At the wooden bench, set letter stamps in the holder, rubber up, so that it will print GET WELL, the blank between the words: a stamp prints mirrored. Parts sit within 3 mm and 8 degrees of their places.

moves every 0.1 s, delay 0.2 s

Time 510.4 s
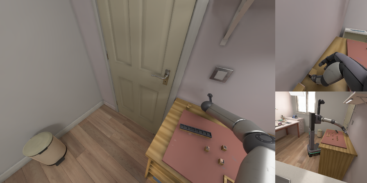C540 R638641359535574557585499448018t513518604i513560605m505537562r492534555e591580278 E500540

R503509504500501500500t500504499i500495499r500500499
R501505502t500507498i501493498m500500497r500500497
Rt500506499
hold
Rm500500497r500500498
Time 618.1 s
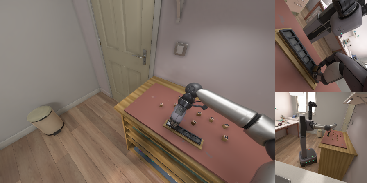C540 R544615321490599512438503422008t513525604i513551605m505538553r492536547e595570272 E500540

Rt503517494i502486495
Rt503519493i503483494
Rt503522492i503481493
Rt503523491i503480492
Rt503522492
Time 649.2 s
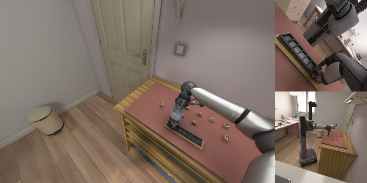C540 R545616321500600500438500422013t513522605i513556605m505537554r492535548e592570276 E500540

hold
Ri500499499
hold
hold
Rt501501499
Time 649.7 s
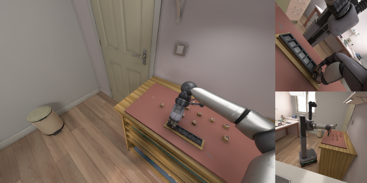C540 R545616321500600500438500422012t512522605i513556605m505537554r492535548e592570276 E500540

hold
Rt501501500i500500501
hold
R499498499t500503500i500499500m500499508r500498507
R499495499t500506499i501495499m500499505r500499505
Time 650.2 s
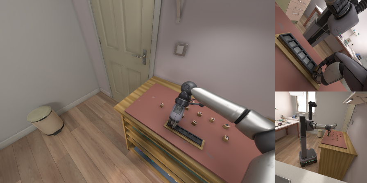C540 R545616321500600500438500422011t513523604i513556605m505537554r492535548e592570276 E500540

R499492499t500504499i501496499m500500503r500500502
R499491499i500498500m500501499
R499492499t500499500i500502500r500500499
Rm500500501r500499501
Ri500501500m500500502r500499502
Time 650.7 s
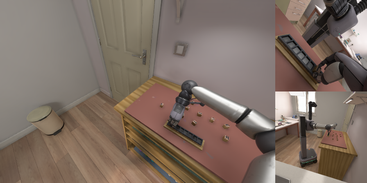C540 R545614320500600500438500422009t513525604i513555605m505537558r492535552e592569276 E500540

Rt500499500
Rt500498500i499501500m500500502r500500503
Rm500500502
hold
hold
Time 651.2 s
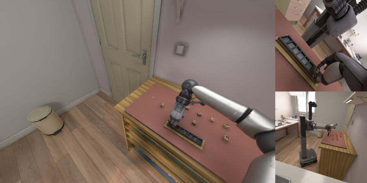C540 R545613320500600500438500422012t512522604i513557605m505537561r492534555e592569276 E500540

Rm500500501
R499498499i500496500
R499497499i500499500
R499496499t501506499i501496499m500500499r500500499
Rt501511498i502491498m500500497r500500497
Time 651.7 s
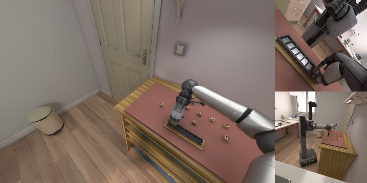C540 R545613320500600500438500422013t512521604i512557605m505536562r492534556e592569276 E500540

Rt501514496i502487496
Rt501510498i501491498m500500497
Rt501507498i501494498m500500497r500500498
R499502500t500502500i500499500r500500498
R499503500t500503500i500497500m500500497r500500498
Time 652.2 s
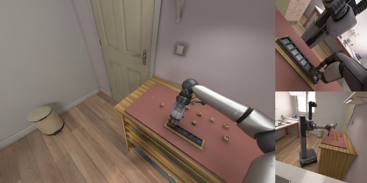C540 R545612320500600500438500422000t514534601i514545602m505536559r492534553e592569276 E500540

R499504499t500504499i500496499r500500498
R499505499t501505499i501495499m500500497r500500498
R500506500t501506498i501495498r500500498
R500507500m500501498r500501498
hold
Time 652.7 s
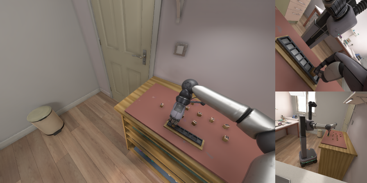C540 R545613320500600501438500422000t513536601i514544602m506537555r492534550e592569276 E500540

Rm500501499
Rr500501499
hold
hold
Rr500501499
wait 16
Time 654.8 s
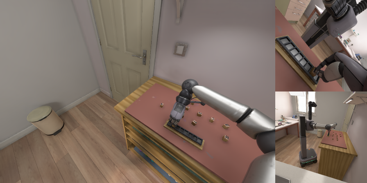C540 R545613320500600501438500422000t511537601i515544602m506538553r492536547e592569276 E500540

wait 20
Rt503504499
hold
hold
hold
R499508501499500499500
R499509500
R499510500
R500511500
R500512501
hold
hold
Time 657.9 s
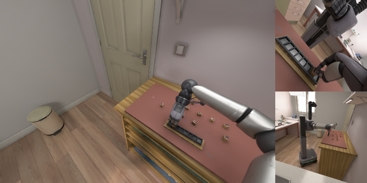C540 R545613320500600501438501422000t510538600i515543602m506538553r492536547e592569277 E500540

hold
Ri500497500
hold
hold
hold
hold
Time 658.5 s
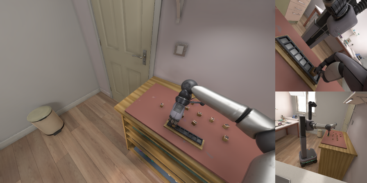C540 R545613321500600501438501422000t507541599i516538600m506538553r492536547e592569277 E500540

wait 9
Rt505496504
hold
hold
hold
hold
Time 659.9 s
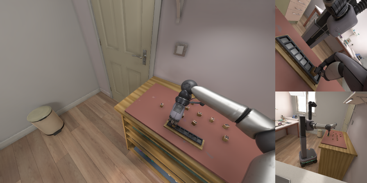C540 R545614320500600500438500422000t508546597i516534598m506538553r492536547e592569277 E500540

hold
hold
R501508501
hold
Rt505495503
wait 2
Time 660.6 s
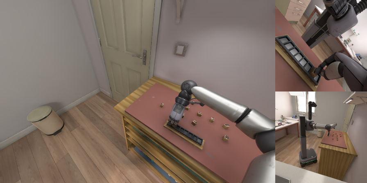C540 R545614320500600500438500422000t508546597i516533597m506538553r492536547e592569277 E500540

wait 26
R501501502t505494503i498508505
R501496503t504488505i498514507m500500502r500499503
R501495503t503480506i497521507m500500504r500499504
R501496502t502476507i496524507m500499505r500497506
R500498501t503478506i497522506m500498507r500499505
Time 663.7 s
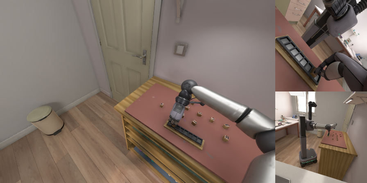C540 R545613320500600500438500422000t508544598i516535599m506538554r492536548e592569276 E500540

R499501500t505483504m500498504r500499505
R500505500t503490502i499505501m500500504
R499505500t503496500
Rt501500500
hold
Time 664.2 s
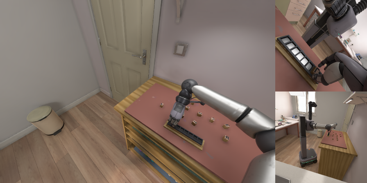C540 R545613320500600500438500422015t512520605i513558606m506536561r492534555e591569276 E500540

hold
hold
hold
hold
R499503499
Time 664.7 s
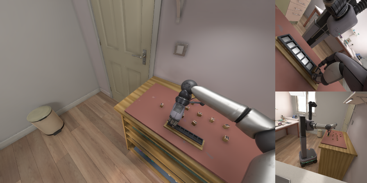C540 R545614320500600500438500422015t513520605i512558606m506537562r492534555e591569276 E500540

R500506499
R500508499
R499507500
R499505500t500501500
hold
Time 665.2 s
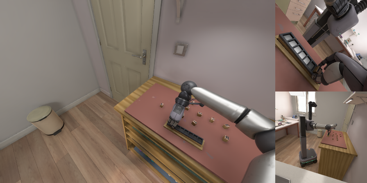C540 R545616320500600500438500422015t513520605i512558606m506537562r492534555e592569276 E500540

hold
Ri501498499
Rt500502499
Rt500503499i501497499
hold
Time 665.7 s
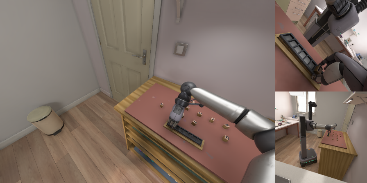C540 R545617321500600500438500422016t513519605i513559606m506537562r492534555e592570277 E500540

Rt500506499i500496499
Rt500509499i500493499m500500498r500500498
Rm500500497
Rt501507499r500500497
Ri501495499m500500498
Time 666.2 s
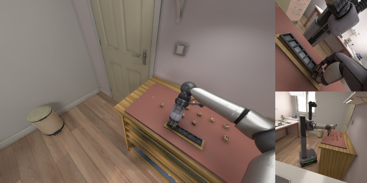C540 R545617321500600500438500422013t512522604i513557605m506537561r492534555e592570277 E500540

R499500499t500503499i500498499r500500499
R499498499t499500500i500501500m500500501r500500501
R500497499500497500500t500498500i500502500
R500497499500493499500t500497500i500503500
R499498500499486499500i500502500
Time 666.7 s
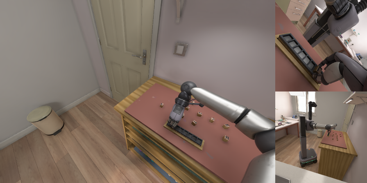C540 R545616320500600500438500422011t512523604i513556604m506537559r492534553e592570276 E500540

R498499500499479498500t500498500m500500501r500500501
R498500500499472497500i500501501
R498500499499466496500m500500501r500500501e481487518
R498499499499462495500r500500501e478476516
R498499499499459495500m500500501e475470515
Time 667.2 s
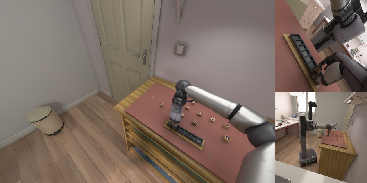C540 R545616320503600499461500408016t512520604i513559605m506537561r492534554e588568280 E500540

R498499499500457494500e475467511
R499499498501455494500e475466508
R499500498501456495500e478468504
R500500498501457495500e482472500
R500501498502460496500e486476498
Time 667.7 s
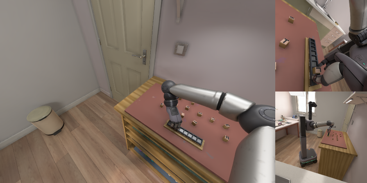C540 R545615320510599503521501402017t513519604i512561606m506537562r492534555e579557286 E500540

R499500498502464496500
R498500498502470497500
R498499498502477498500i500501500
R499499498502485499500
R499499499501492500500
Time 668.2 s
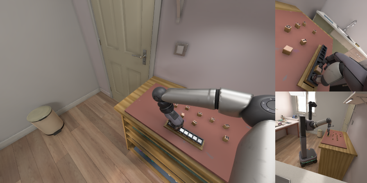C540 R545616320512599511568500427016t512519604i513559605m506537562r492534555e573547286 E500540

hold
hold
hold
hold
hold
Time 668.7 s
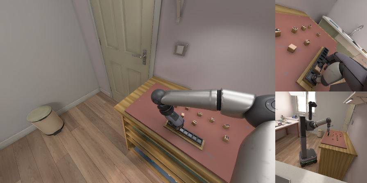C540 R545615320511599513575501434016t512519604i513560605m506537562r492534555e573546285 E500540

hold
Rt500507500i500492500
Rt500506499i500494499
Rt502521494i503479493m500500499r500500499
Rt501505499i501493498m499500500r500500501
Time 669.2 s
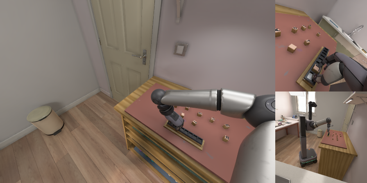C540 R545615320511598514575501434012t513522604i513556606m506537562r492534555e573546285 E500540

Rt500504499i500496499m500500499r500500499
Rt501504499i500495499m500500499
R499500499t501507498i501494498m500500498r500500498
Rt501508498i501492498r500500498
Rt500510497i501491497m500500498
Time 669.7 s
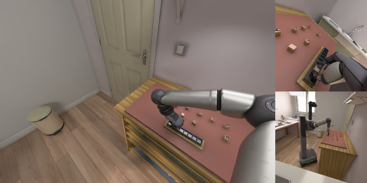C540 R545615320511599514575501434005t513526604i513551604m506537561r492534554e573546285 E500540

Rt500511497i501490497
Rt501513496i502489496r500501499
Rt502514496i502488496m500500499
Rt502515495i502487495
Rt502517494i502486495m500500499r500500499
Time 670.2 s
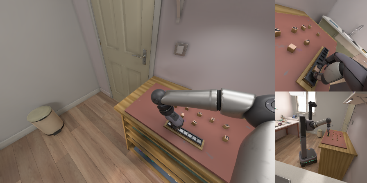C540 R545616320511598514575501434005t513526604i514550604m506537559r492534552e574546285 E500540

Rt502518493i503485494
hold
Rt502520493i503483493m500500499r500500499
Rt502521492i502482492
Ri502480492m500500499
